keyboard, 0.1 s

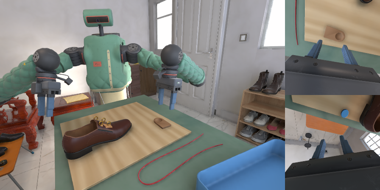R -388 224 496, -7 94 -34, 90 -9 -42, 43. L 92 244 577, -11 99 -8, -55 0 83, 61. Base. Camera 344, -2 32 95, 100 5 0

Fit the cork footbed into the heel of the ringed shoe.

L> a4 f6 s7 i2 e2 l3
